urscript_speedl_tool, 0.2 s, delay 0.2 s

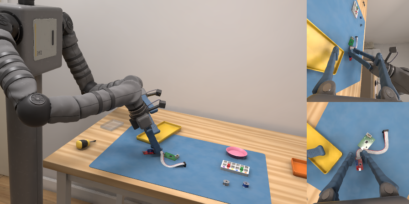R 64 518 1069, 48 87 15, 30 0 -95, 28. L 53 449 1160, 45 38 -81, -17 -85 -50, 124. Camera 548, 3 30 95, 99 -10 0

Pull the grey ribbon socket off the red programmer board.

speedl(in_tool([-0.001, -0.001, 0.004, 0.00, 0.00, 0.00]), a=5) # right
rq_move(197) # right
speedl(in_tool([0.000, 0.000, 0.000, 0.00, 0.00, 0.00]), a=5) # left
rq_move(0) # left
